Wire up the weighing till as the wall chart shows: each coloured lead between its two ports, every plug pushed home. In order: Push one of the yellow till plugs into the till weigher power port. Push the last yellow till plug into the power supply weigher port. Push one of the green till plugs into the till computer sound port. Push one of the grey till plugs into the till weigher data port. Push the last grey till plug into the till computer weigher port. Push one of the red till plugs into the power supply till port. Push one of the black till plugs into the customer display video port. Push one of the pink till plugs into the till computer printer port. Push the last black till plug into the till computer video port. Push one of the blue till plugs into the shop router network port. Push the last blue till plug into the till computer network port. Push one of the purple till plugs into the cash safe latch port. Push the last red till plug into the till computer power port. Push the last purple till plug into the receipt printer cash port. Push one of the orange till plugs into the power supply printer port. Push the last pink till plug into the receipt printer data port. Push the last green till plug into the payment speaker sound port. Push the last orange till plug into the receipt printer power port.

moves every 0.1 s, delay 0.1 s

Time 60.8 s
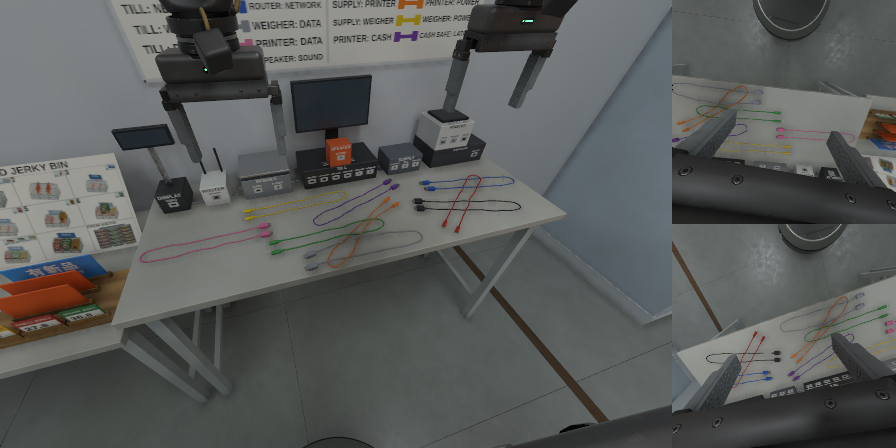C543 R563536357500600500402500483110e581475297 L467545333500600500402500483110e440468266 E490543

hold
R500498500 L500498500
R500492500e500492500 L500492500e500492500
R500483500e501483500 L500484500e500483500
R500475499e500476500 L500476499e500476500
R500471499e495475499 L500471499e501475498
R500472499e495476499 L500471499e501476498
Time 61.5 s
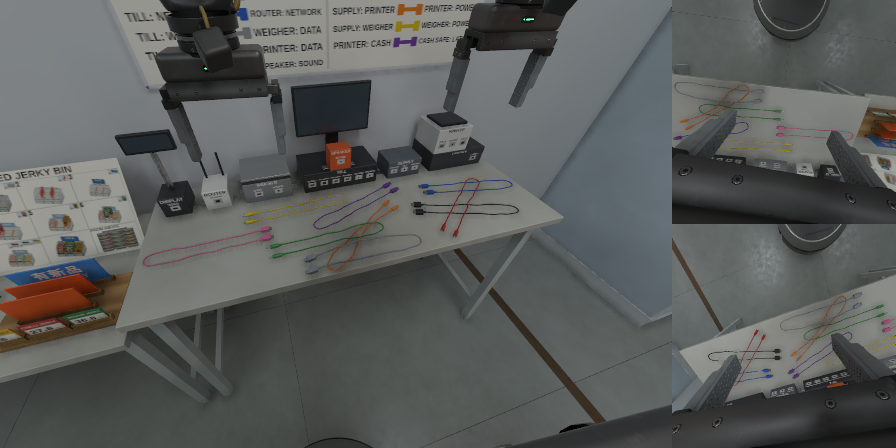C543 R563536357500600500402500483110e580475296 L467544333500600500402500483110e440468265 E490543

R499475500e497477500 L499475500e501477499
R500479500e500478500 L500479500e500478501
R500479501e500478500 L500479501e500478501
R500477500e500477500 L500477500e500477500
R500477500e500477500 L500477500e500477500
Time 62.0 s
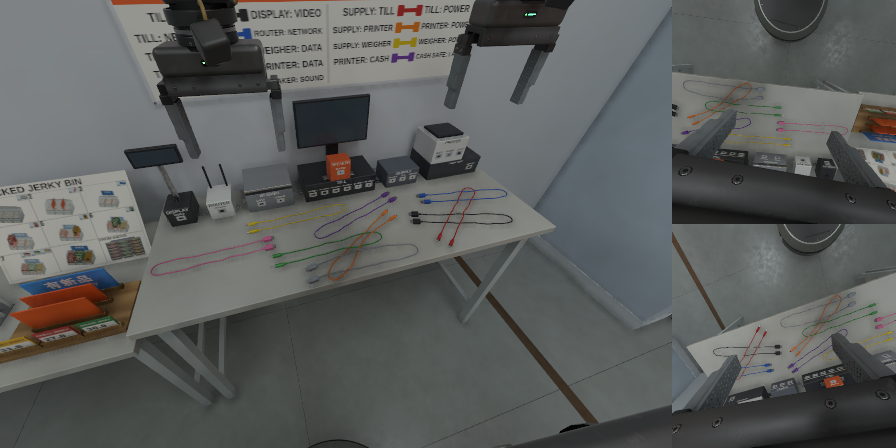C543 R563535357500600500402500483110e579475296 L467543333500600500402500483110e441468265 E490543

R500479499e503478500 L500479499e499478501
R500485500e507481501 L500485499e498480503
hold
hold
hold
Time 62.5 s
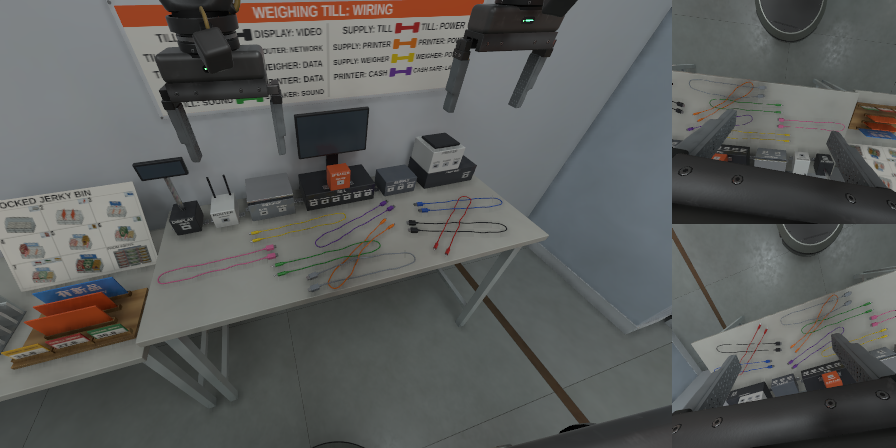C543 R563536357500600500402500483110e581475297 L467544333500600500402500483110e440468266 E490543

hold
hold
hold
L500500500
L499504502500498499500
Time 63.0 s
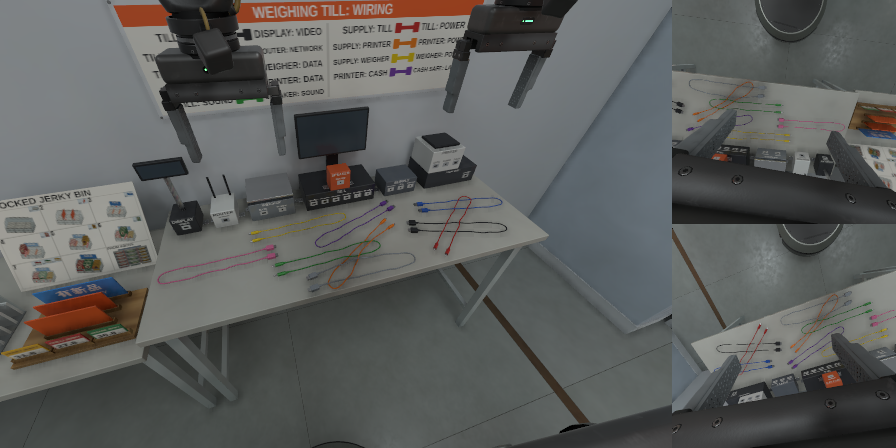C543 R563536357500600500402500483110e581475297 L467545333500600500402500483110e440468266 E490543

R500500500 L498510503499496497500
L497516504499492495500
L495522505499489493500
L494528506498486491500
L493535505497482489500e455522524
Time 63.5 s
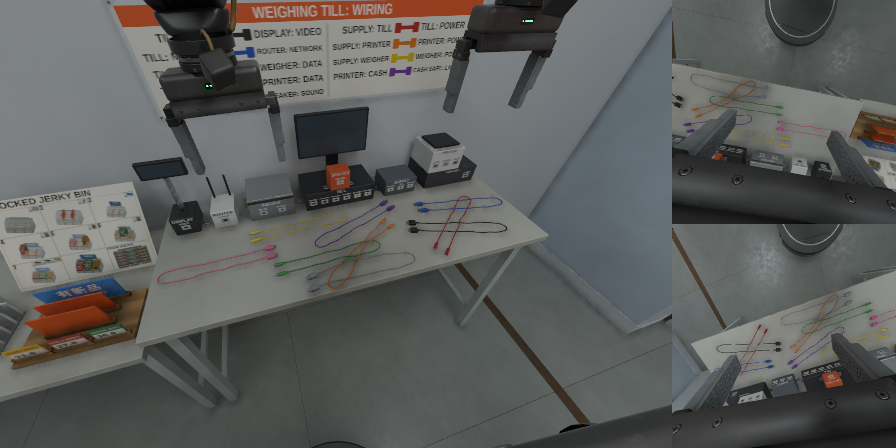C543 R563536357500600500402500483110e581475297 L466549334504600499403504475110e433471270 E490543

L492540505496478487500e447529526
L490544505495474486500e441536526
L487547504494471486500e439543523
L484549502493468486500e436551520
L481550500492465486500e434558514
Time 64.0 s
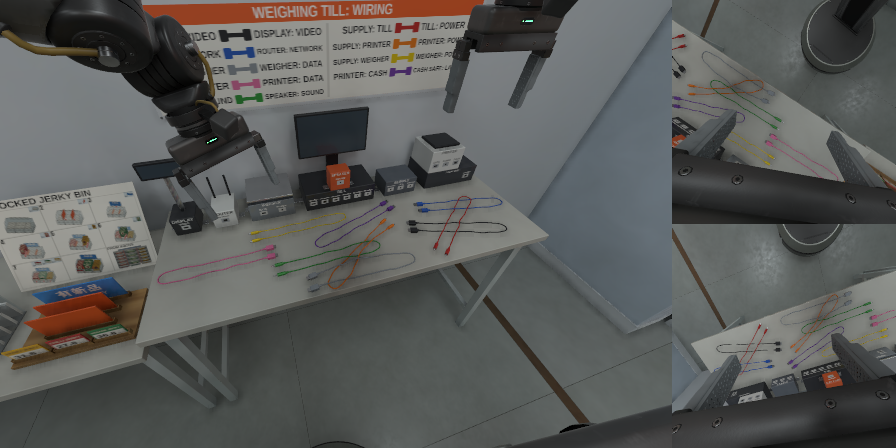C543 R563536357500600500402500483110e581475297 L462570337527596498424520438110e408486282 E490543

L477551498491461486500e432564506
L472552495491459487500e434568497
L466553492490457488500e436571487
L461552489489455489500e441570477
L455551486488453490500e445568467
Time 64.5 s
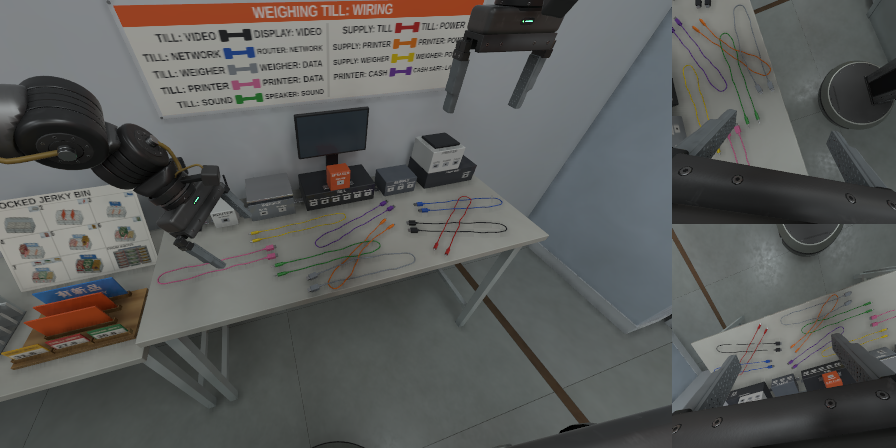C543 R563537357500600500402500483110e581475296 L450596336546588509484519403110e376517284 E490543

L449550482489453492500e452564459
L444547477490454494500e456557450
L441544472491455496500e463549445
L440539468492456498500e471540443
L439535465492458500500e476532443
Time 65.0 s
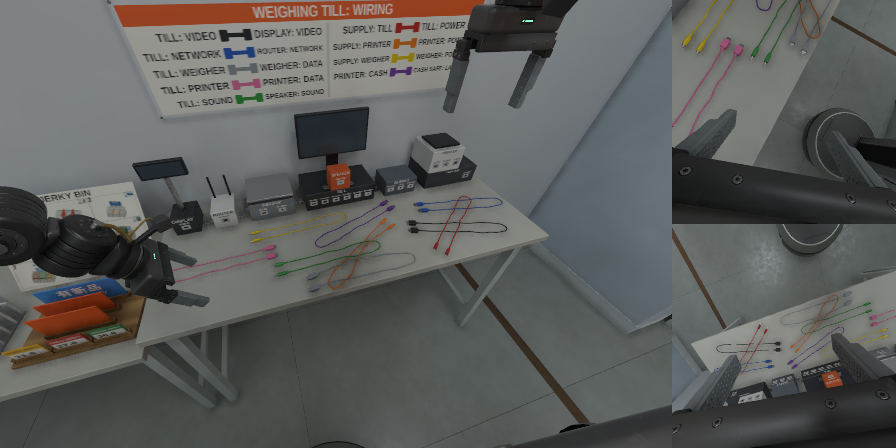C543 R563536357500600500402500483110e581475297 L424620327542586530560499420110e353547263 E490543

L441528463494462501500e482521445
L444523462495465502500e486515447
L450517464497470503500e490510452
L455512467498474504500
L462509470499479504500
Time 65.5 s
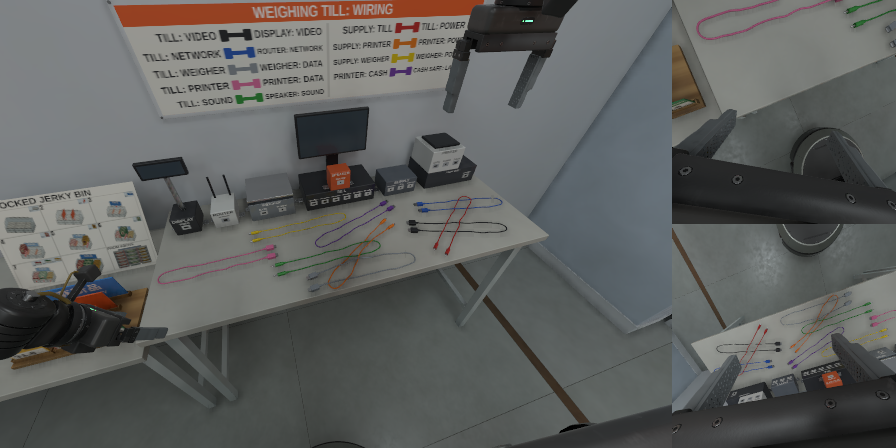C543 R563536357500600500402500483110e581475297 L396634309517590541596494473110e344558236 E490543

L471505475499483504500
L479503482499488503500
L487501490499493502500
L494501496
hold
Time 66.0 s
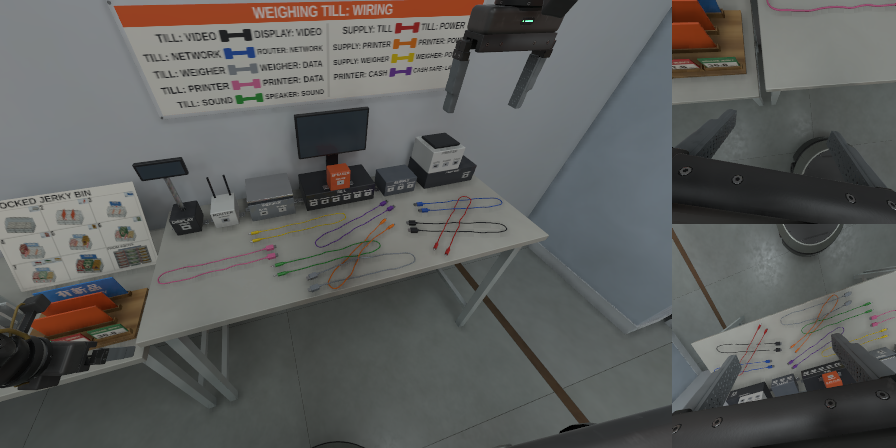C543 R563536357500600500402500483110e581475297 L382636298501591542600499499110e342557224 E490543

hold
hold
hold
R501503500500498500500
R502509501499494500500
R504517503498489500500
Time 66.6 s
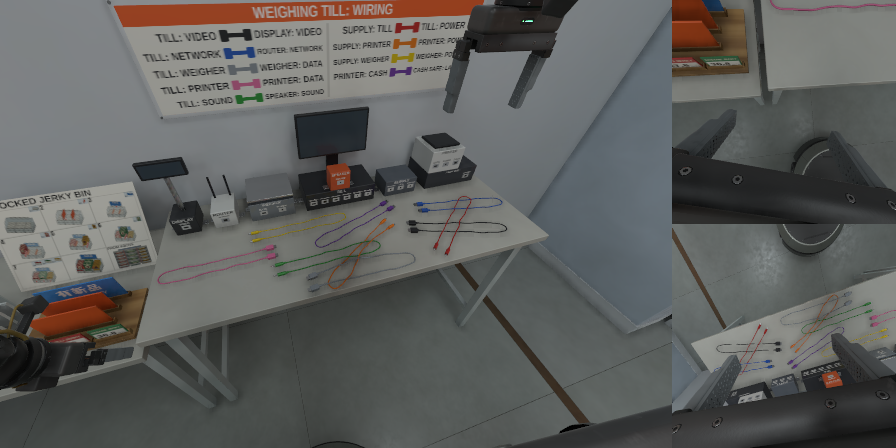C543 R563537357500600500402500482110e581475297 L382636298501591542600500499110e342557224 E490543

R505524505497485500500e509512512
R507531505497480500500e513516516
R508538505497475500500e517520518
R508544505497471501500e520523519
R508550504496467502500e523528521
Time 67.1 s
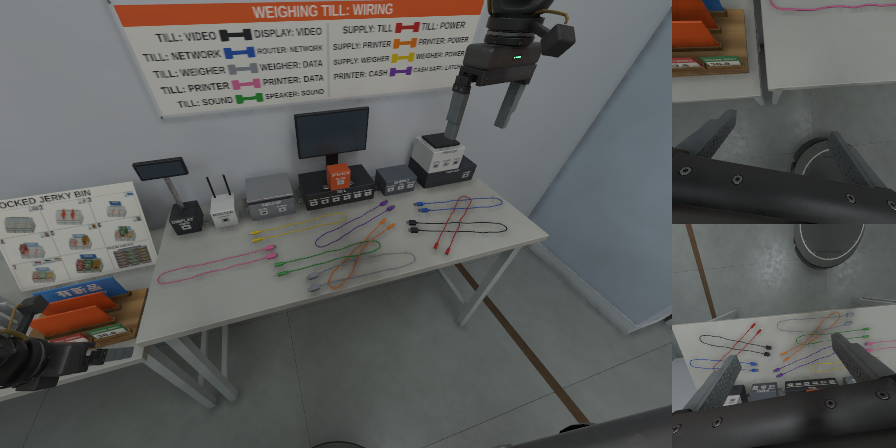C543 R566549359501600495411499455110e587481303 L382636298501591542600500499110e342557224 E490543

R508555502496464503500e526533521
R508559500497461504500e529537520
R507561499499458506500e531540517
R506563496500456508500e533542514
R505564493501455509500e535546511
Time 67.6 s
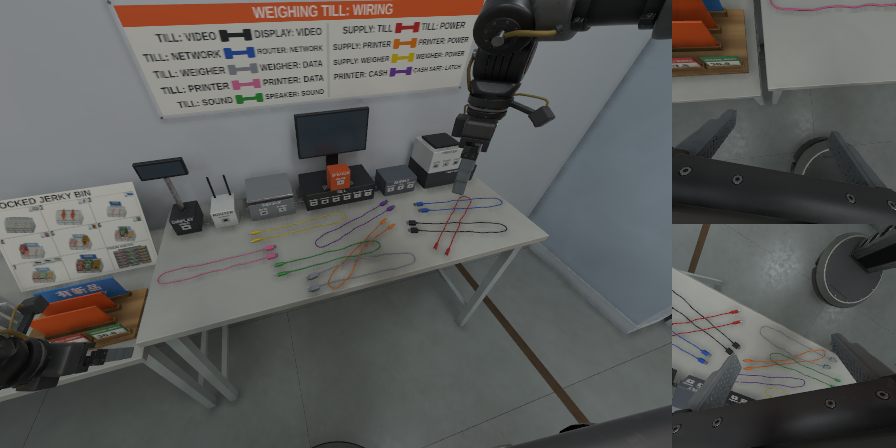C543 R569577360500600490455492411110e599498312 L382636298501591542600500499110e342557224 E490543

R504563490503454509500e536549508
R504561488505454510500e537550503
R504558486508454510500e538550497
R504554485510456510500e538550492
R505549483512457509500e537548487
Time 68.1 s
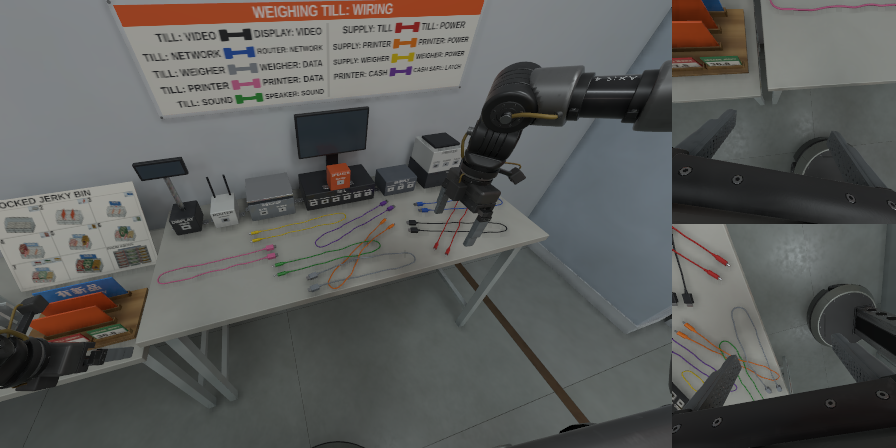C543 R571607355491599493532496405110e616521315 L382636298501591542600500499110e342557223 E490543

R506544483513459507500e537545482
R508538483515462506500e535541477
R509533483517464504500e534538473
R512526483517467502500e532532470 Le500503499
R514521483518469499500e528527469 L500500499
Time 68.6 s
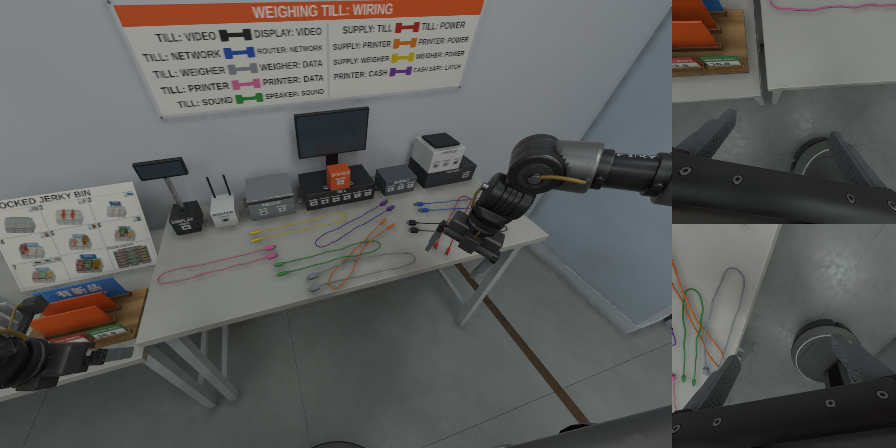C543 R574629347481598506584520449110e634543306 L382636298501591542600500499110e342557224 E490543

R516516484517471497500e527524467 Le500502499
R517511486517474495500e523518467
R518508487516477494500e521514467
R518505488515480493500e518509469
R518503489513482492500e515506472
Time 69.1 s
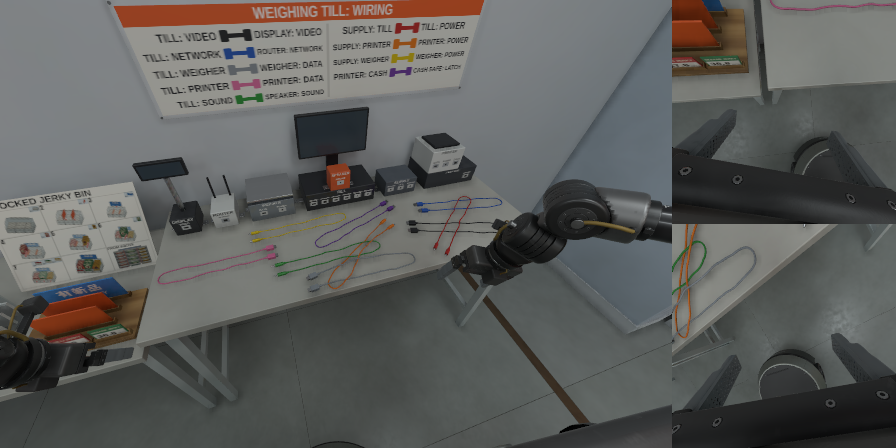C543 R582636340479595525598521500110e646554291 L382636298501591542600500499110e342557223 E490543

R516501490511484492500e512505475
R515500491509487492500e509503479
R513499493508489493500e508502481
R510498495506492494500
R508499495504494495500
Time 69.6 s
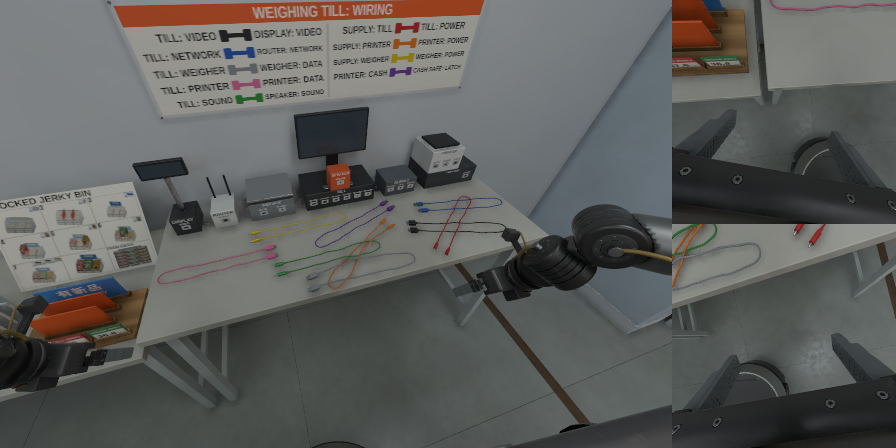C543 R590637336484591537596506528110e652556279 L381636298501591542600500499110e342557223 E490543

R505498497
R502499499501499499500
hold
hold
hold
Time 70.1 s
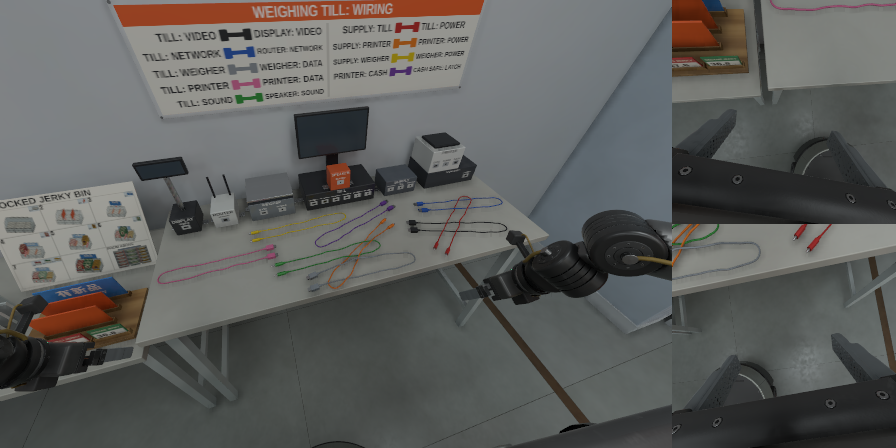C543 R592636334486591540594500534110e653555276 L382636298501591542600500499110e342557223 E490543

B500500498
B501500490
B502500478
R501501500 L501500501 B502500465
R502501500 B503500454
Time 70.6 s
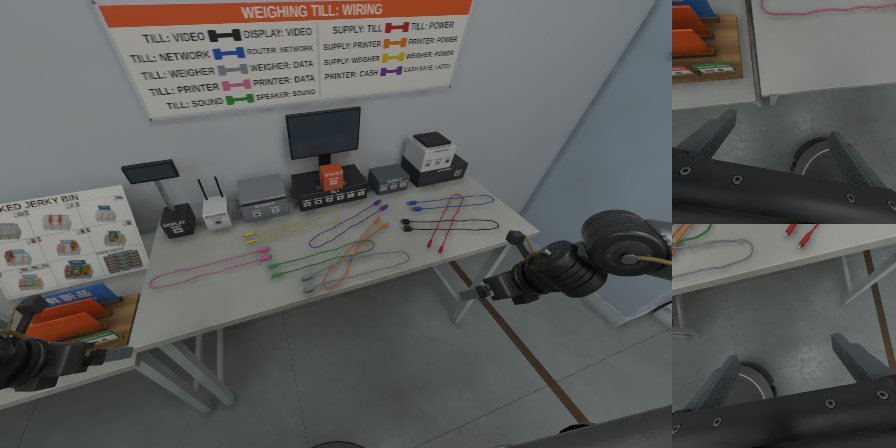C543 R592636334486591540594500534110e653555278 L382636298501591542600500499110e342557221 E490543

L501499501 B504500444
R501500499 L501499501 B505500436
B505500429
R501500499 B505500424
B505500421
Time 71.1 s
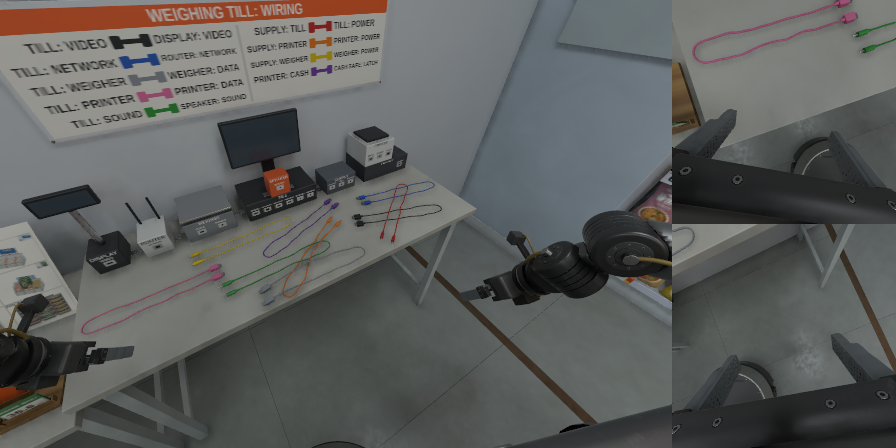C543 R593636334486591540594500534110e652555280 L382636298501591542600500499110e342557219 E490543

L501500500 B506500420
B506500420
B506500424
B505500429
B504500436
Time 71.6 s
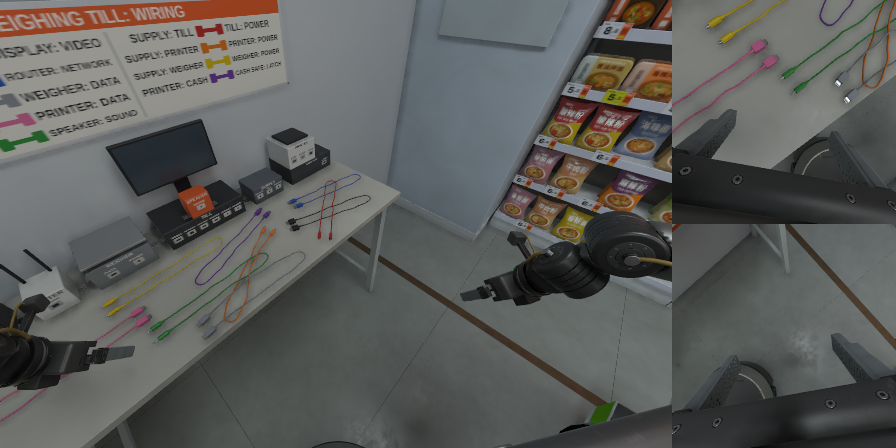C543 R593636334486591540594500534110e653555275 L382636298501591542600500499110e342557224 E490543

L500499499 B504500444
R499499500 B504500454
L499500499 B503500466
B501500479
R499500500 B501500490
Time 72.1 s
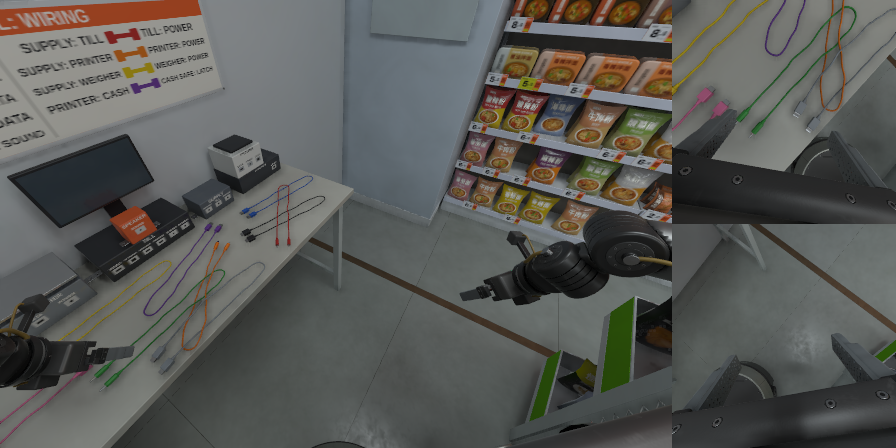C543 R592636334486591540594500534110e652555277 L382636298500591542600500499110e342557222 E490543

R499499500 L499499498 B505500499
R499500500 B514500501
L499501501 B526500501
B538500500
B547500500
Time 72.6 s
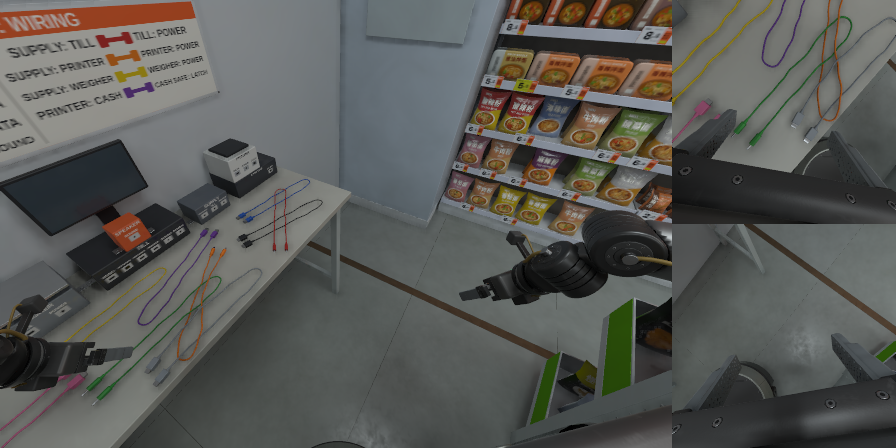C543 R592636335486590540594500534110e653555276 L381636298501590543600500499110e342557223 E490543

B555500499
B560500500
B565500500
B569500500
B569500500
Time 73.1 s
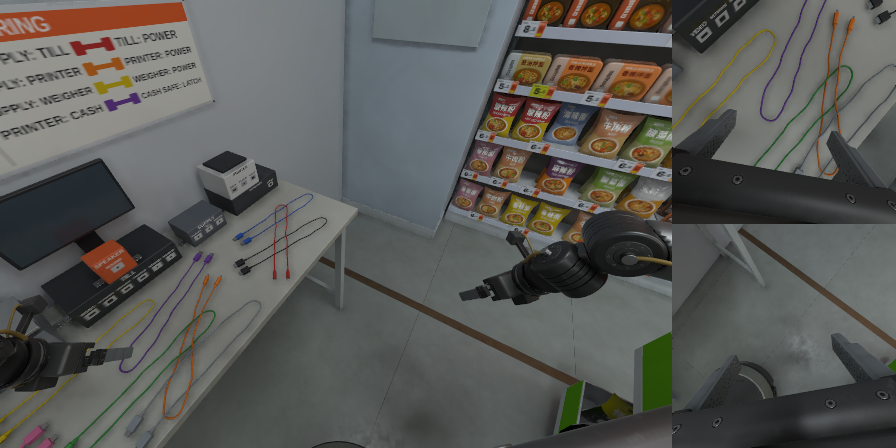C543 R592636334486591540594500534110e653555277 L381636298501591542600500499110e342557224 E490543

B567500501
B564500501
B558500501
B550500501
B542500500
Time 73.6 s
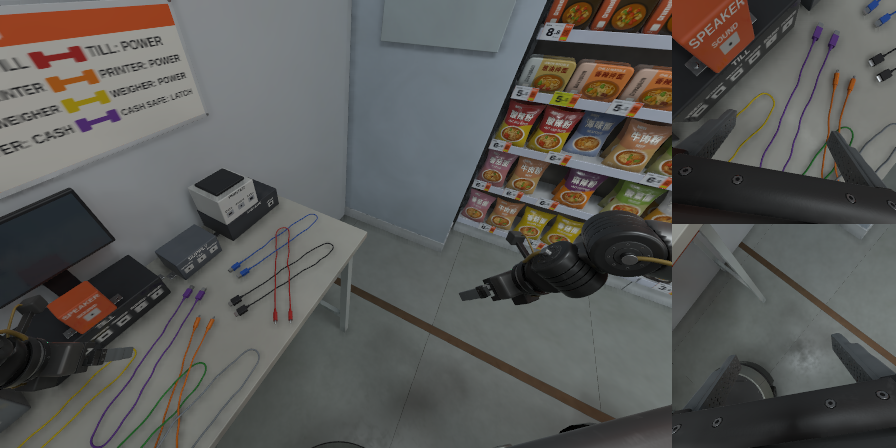C543 R592636334486591540594500534110e654555273 L382636297501591542600500499110e343557220 E490543

B532500500
B521500500
B509500501
B502500505
B500500515
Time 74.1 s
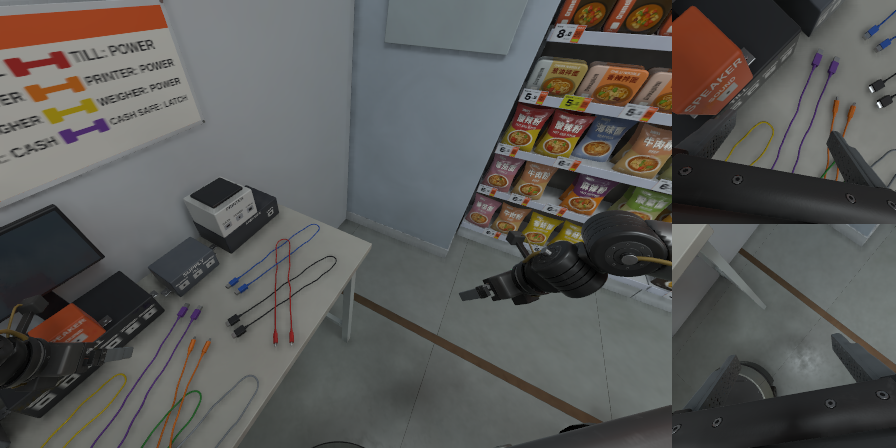C543 R592636334486591539594500534110e653555275 L382636297501591542600500499110e342557223 E490543

B502500527
R498500502 L499501501500499500500 B503500538
L498501501 B503500547
R498500502500499500500 B503500556
B504500563
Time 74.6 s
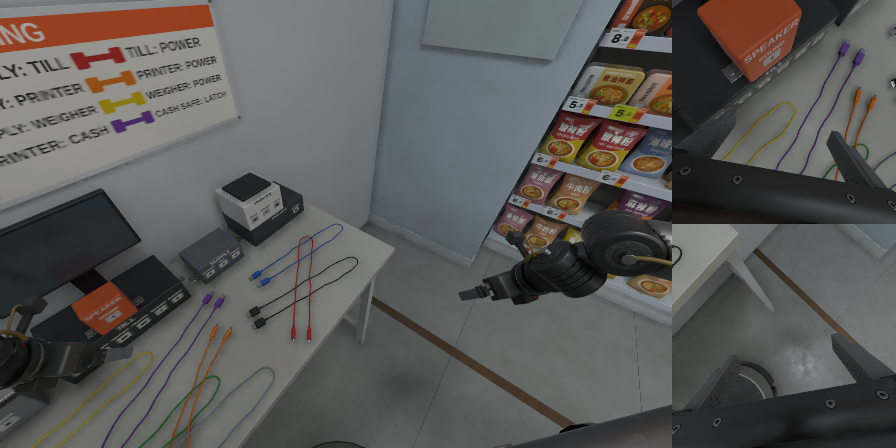C543 R592636334486591540594500534110e653555276 L381636297500591542600500500110e342557223 E490543

L500499498 B505500571
B506500576
R499500501 B506500579
B506500581
B505500581
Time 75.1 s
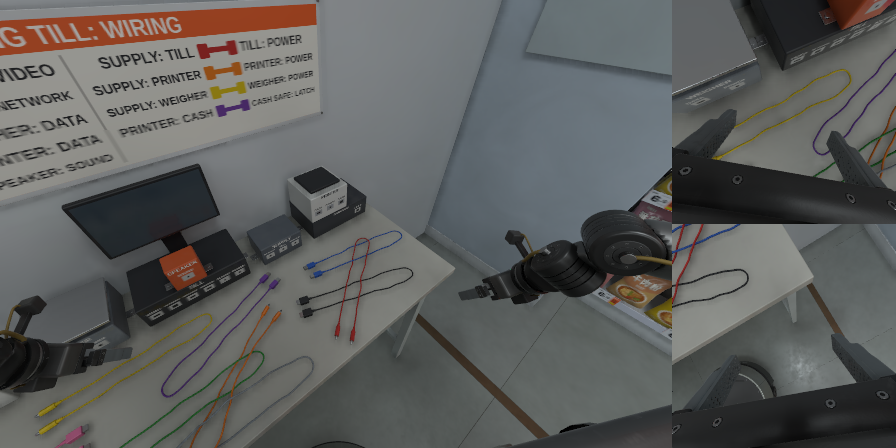C543 R592636334485591540594500534110e653555276 L381636297500591542600500500110e342557223 E490543

B505500580
L500500499 B505500578
B506500575
B505500569
B504500560
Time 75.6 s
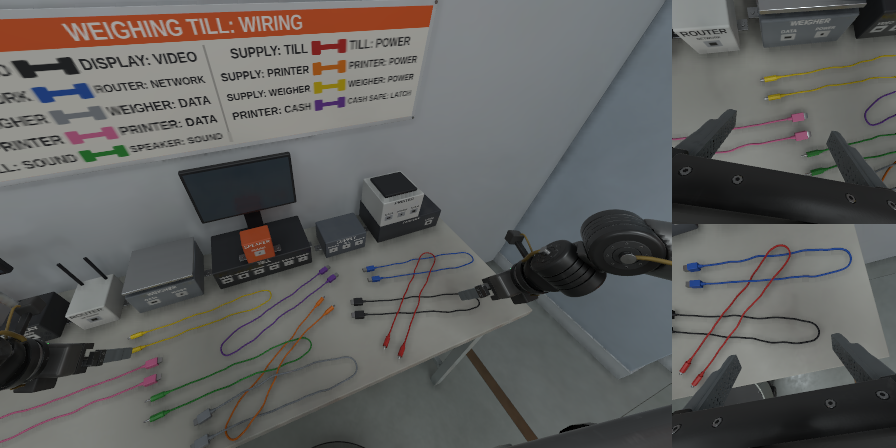C543 R592636335485591540594500534110e653555277 L381636297500591542600500500110e342557223 E490543

B504500553
B504500543
R501500499 B503500533
L501500501 B501500522
L501499501 B500500511
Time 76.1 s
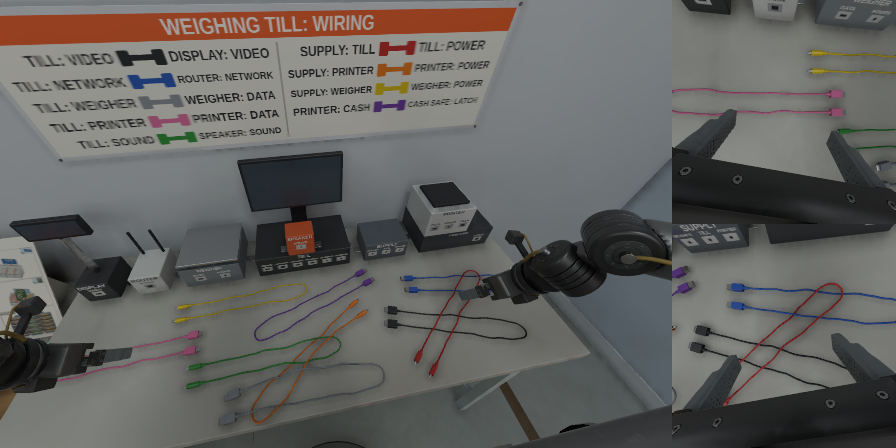C543 R592636334486591540594500534110e654555275 L381636297500591542600500500110e342557224 E490543

R502500499 L502499501
hold
hold
hold
hold
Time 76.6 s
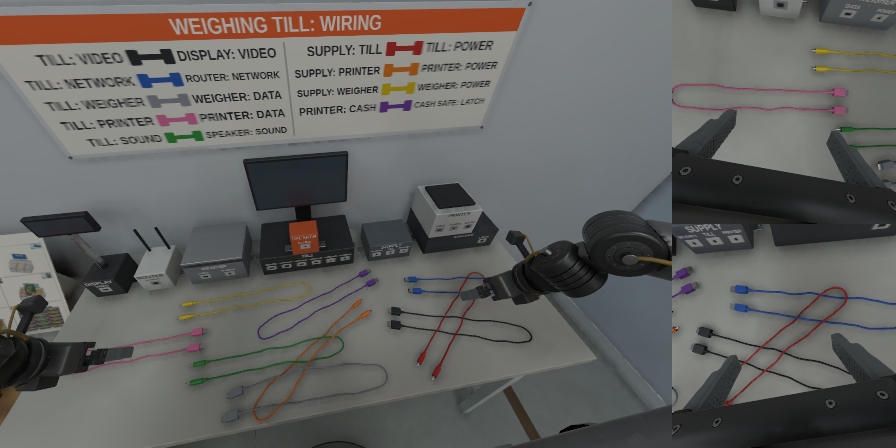C543 R592636334485591540594500534110e653555276 L382636298500591542600500500110e342557224 E490543

hold
hold
E510499
E527497
E542495
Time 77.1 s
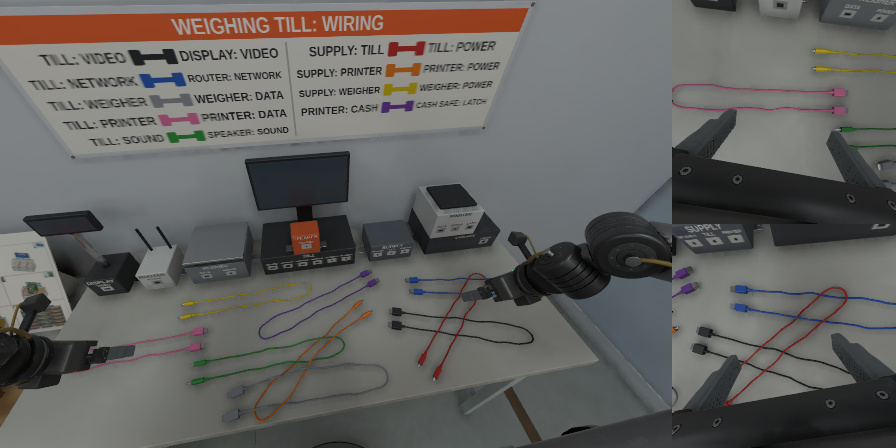C543 R594636333486591540595500533110e654555273 L383636300501591542600500498110e342557227 E491543

E541495
hold
hold
hold
hold
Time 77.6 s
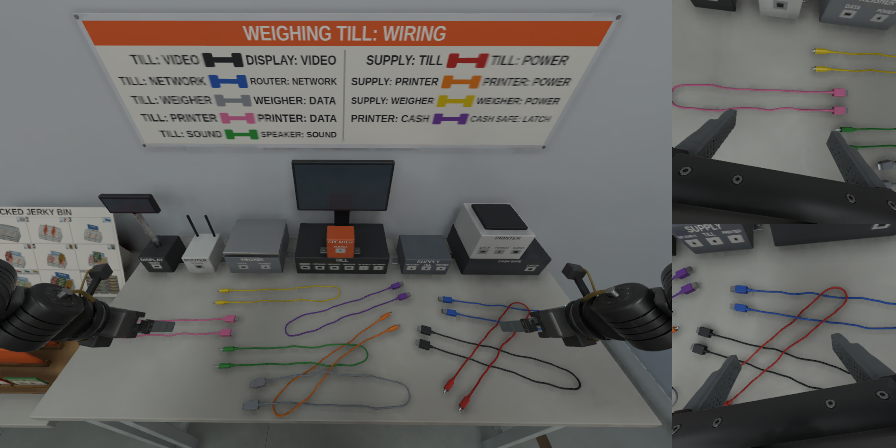C542 R610637317492591542598500518110e660556249 L396636317507591541599500483110e344558251 E500542

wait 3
B500500503
B500500513
B500500527
L499500499 B500500541
R498499501 L498500499 B500500552
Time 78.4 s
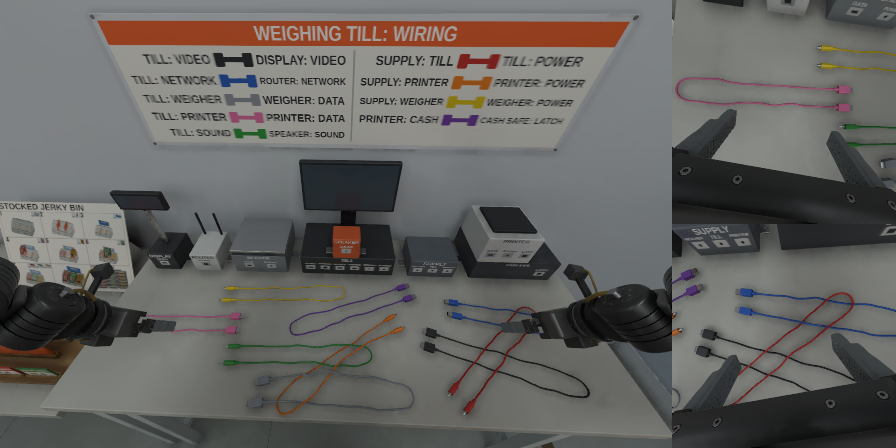C542 R610637316492591542599500517110e659556248 L396636318507591541598500482110e344558252 E500542

L498500499 B500500562
R499500501 B500500570
B500500575
R499500500 L499500499 B500500576
B500500576
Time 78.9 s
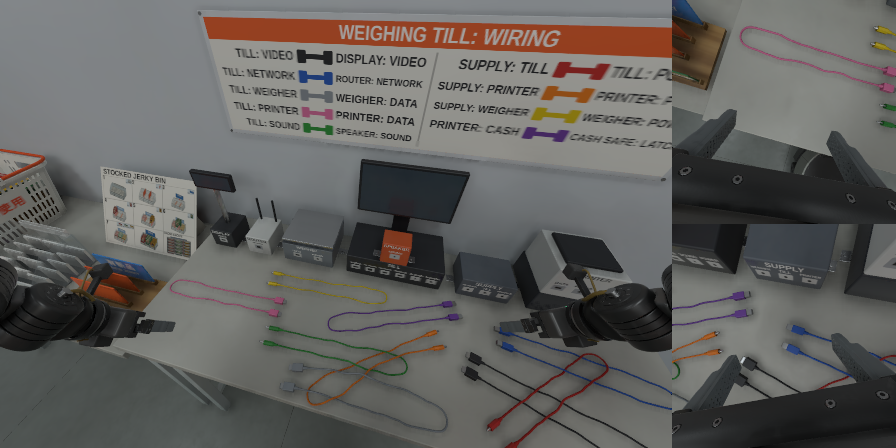C542 R610637317493591542599500517110e660556249 L396636317508591541598500482110e344558251 E500542

B500500572
B500500565
L501500500 B500500557
B500500546
R501500499 B500500534
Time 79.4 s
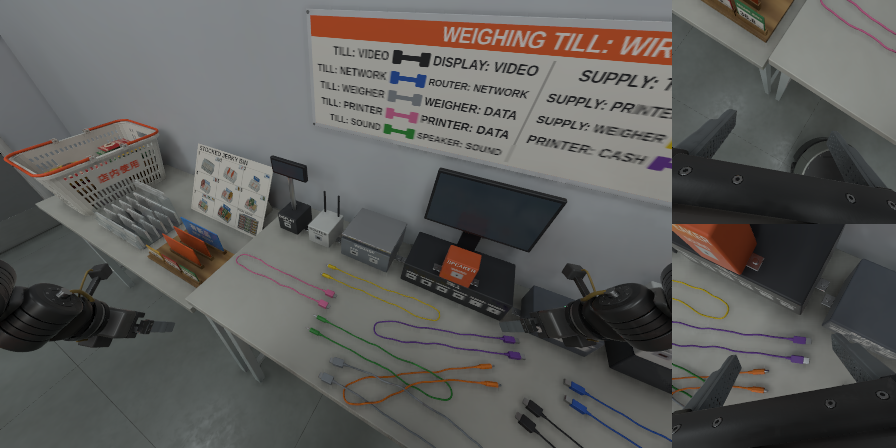C542 R610636317493591542599500517110e660556249 L396637317508591541598500482110e344558251 E500542

R502500499 L501500501 B500500520
hold
R502500499 L502499501
hold
hold
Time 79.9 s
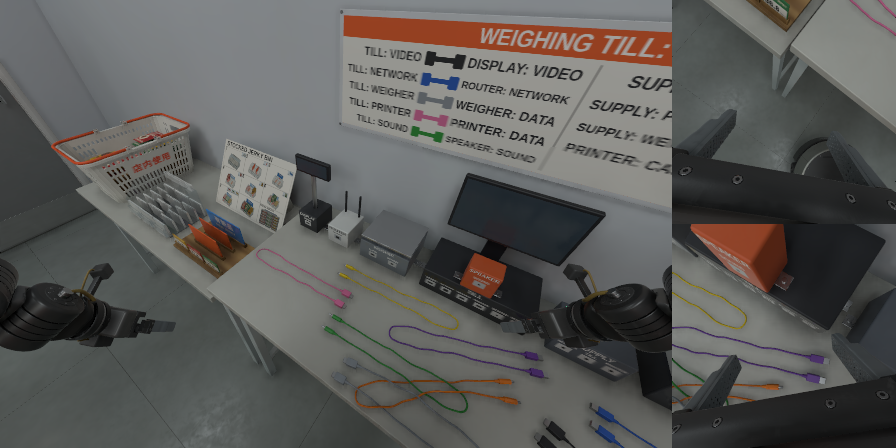C542 R610636316493591542599500517110e660556248 L396637318508591541598500482110e344558251 E500542

hold
R492500495
R484501491
R471503498
R461504510500500500460
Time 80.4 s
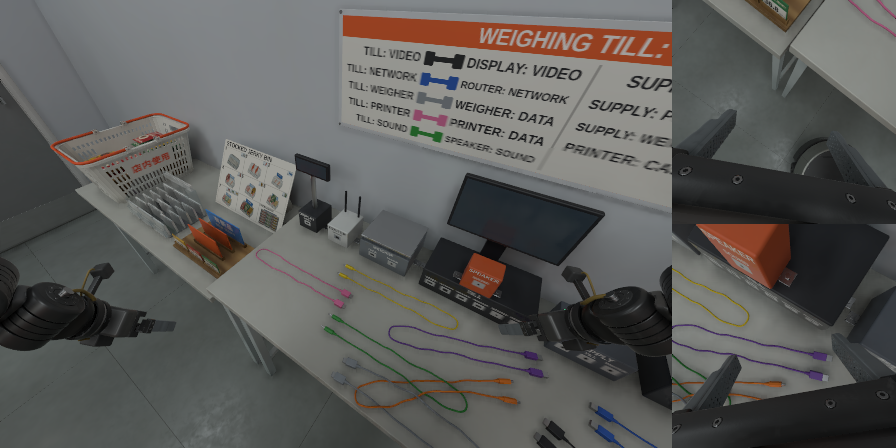C542 R607637315493591542599500517110e659556249 L396636318508591541598500482110e344558252 E500542

R453505522500497500460
R450506527500493500460
R449506529501490500460
R450506528501488500460e470509551
R451506529502487500460e469507546
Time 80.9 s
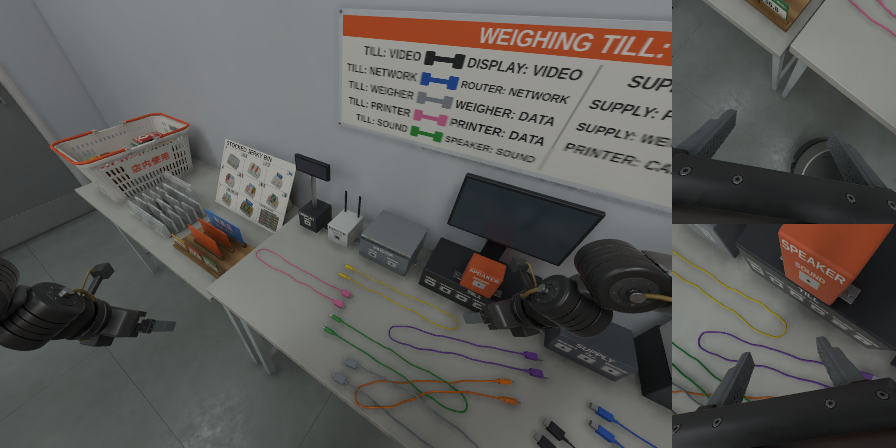C542 R588639322490590541597500523076e650562275 L396637317508591541598500482110e345558251 E500542

R450506530502487501469
R450506531501487501500
R450505530501487501500
R450505530502487501500
R451506530502487501500
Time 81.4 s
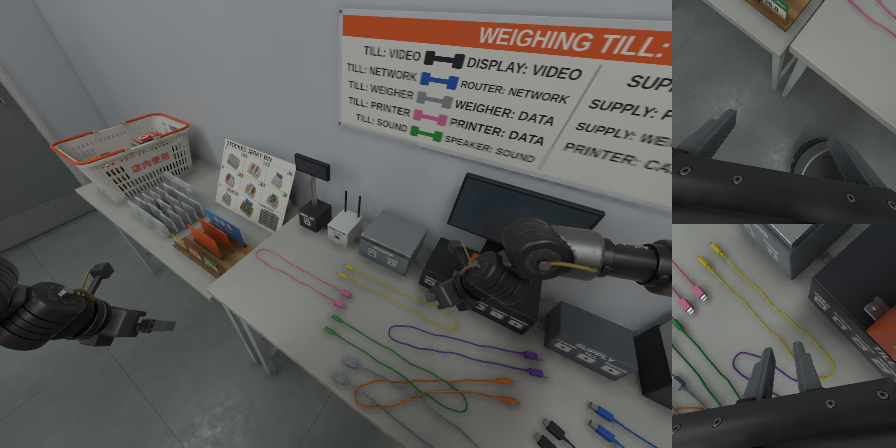C542 R564642337481590540590500543023e634566295 L396636318508591541598500482110e344558252 E500542

R451507530501486501500
R451506530501486501500
R451507531502487501500e459505525
R452508530502487501500
R452509530502487501500
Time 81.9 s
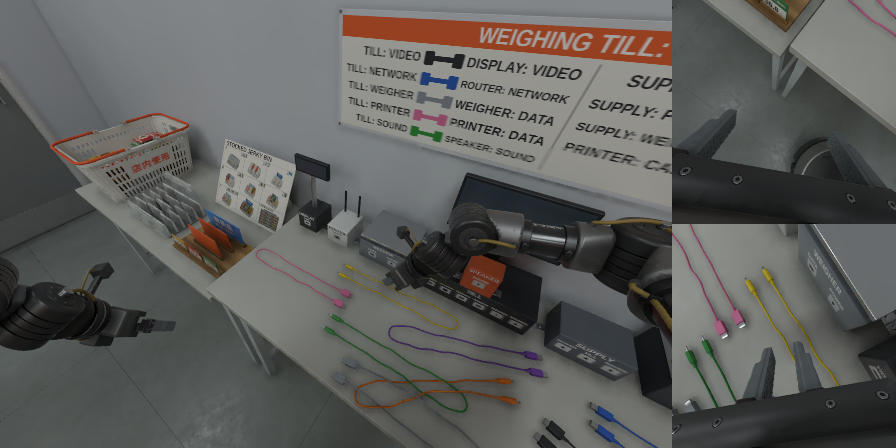C542 R537646354470589535576500564023e615571309 L396636318508591541598500482110e344558252 E500542

R453510528501487501500
R459514525501487502500
R468518520501488502500
R481521512502489501500
R492519505502491501500
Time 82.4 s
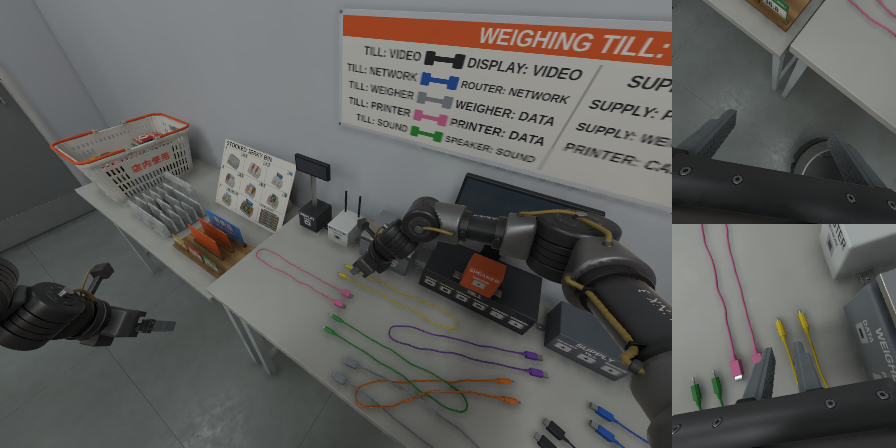C542 R517651366462587530562501579023e595575317 L396636318508591541598500482110e345558252 E500542

R500512501
hold
R501501500500500500500
R500500499
hold
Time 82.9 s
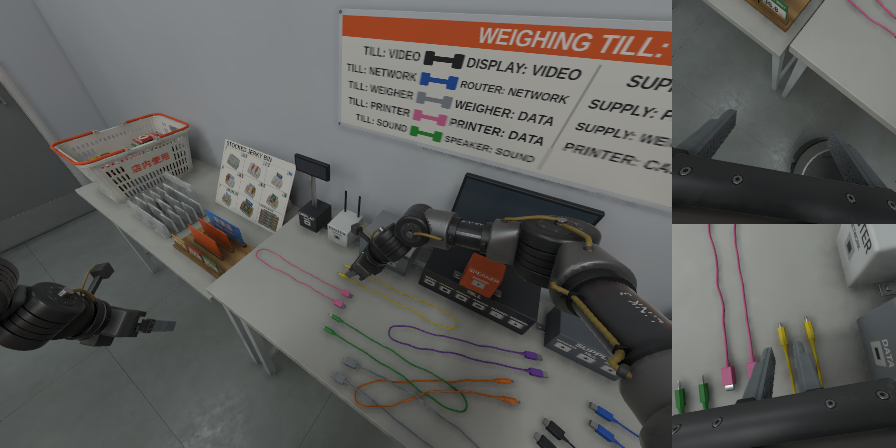C542 R513657368458587527554500584023e592577317 L396636318508591541598500482110e344558252 E500542

R497502502
R492506506500499500500
R488511507
R488516508500499500500
R491517505
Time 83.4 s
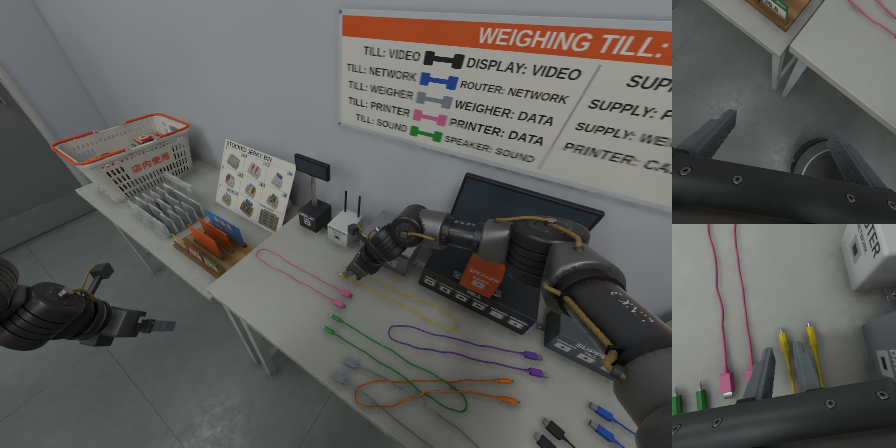C542 R510659370458587526553500585023e588579318 L396636318508591541598500482110e344558252 E500542

R496514503
R500509500
hold
R500501500
hold
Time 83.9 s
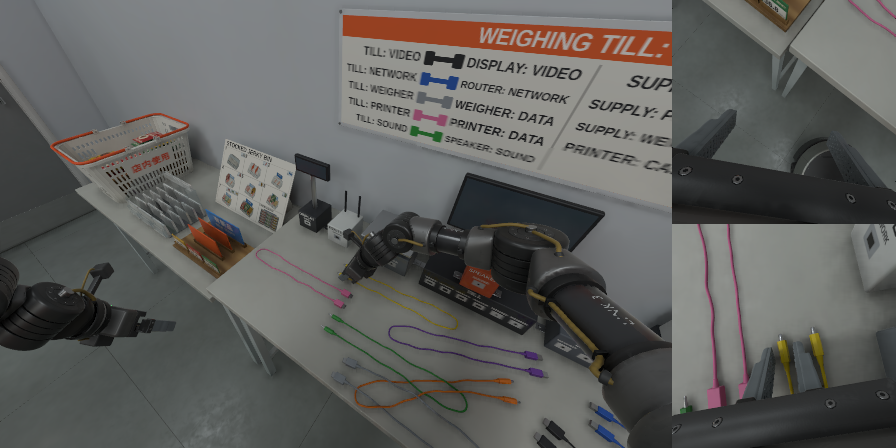C542 R508665371458587526552500585023e583582318 L396636318508591541598500482110e344558252 E500542

hold
hold
R501500500
R501501500
R500502500
R500503500
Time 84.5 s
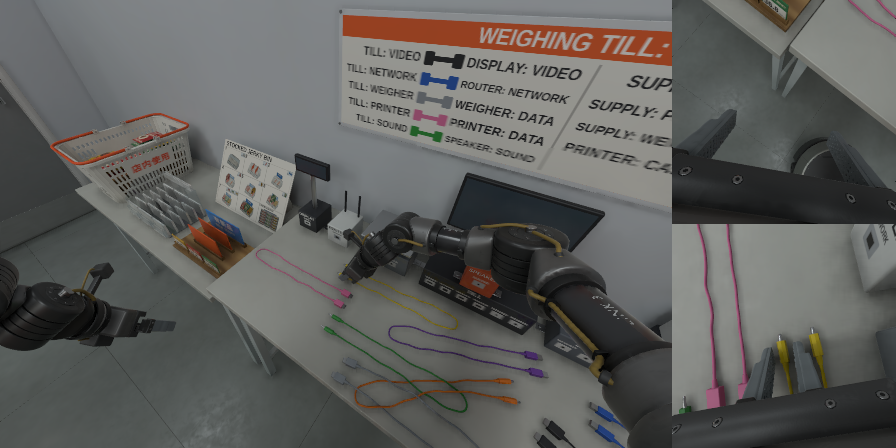C542 R508666371457587526552500585023e583582318 L396636318508591541598500482110e344558252 E500542

R500503500
R500503499
R500502499
R500500500
hold
